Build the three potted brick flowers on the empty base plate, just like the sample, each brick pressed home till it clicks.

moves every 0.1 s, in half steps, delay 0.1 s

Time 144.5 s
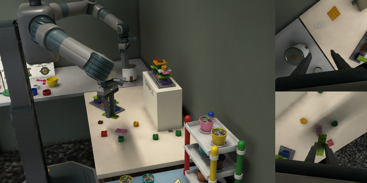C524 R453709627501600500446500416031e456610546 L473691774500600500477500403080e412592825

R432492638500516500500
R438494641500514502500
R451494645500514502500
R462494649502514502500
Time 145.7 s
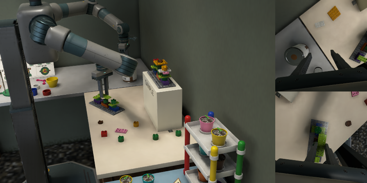C524 R440711696499600500429499430031e479635619 L472691774500600500477500403080e412592825

R501528530
R499516508
hold
R500502498500500500500
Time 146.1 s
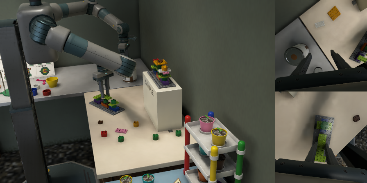C524 R441715702500600500427500432031e478639626 L472691774500600500477500403080e412592825

R500500498
hold
hold
hold
R499498496
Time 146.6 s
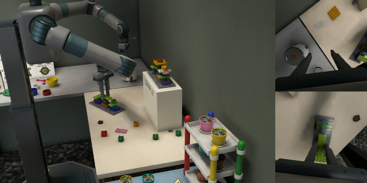C524 R441715702500600500427500432031e477639626 L472691774500600500477500403080e412592825

R499498494
hold
hold
hold
hold
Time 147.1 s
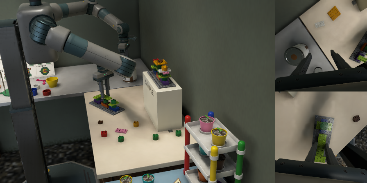C524 R441715701500600500427500432031e478639626 L472691774500600500477500403080e412592825

R500508498
R500514498
R497518496
R498516498
hold
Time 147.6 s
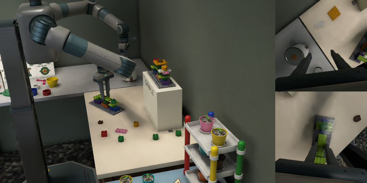C524 R441717701500600500427500432031e477640626 L472691774500600500477500403080e412592825

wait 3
R497500496
R499502496
hold
R499506496
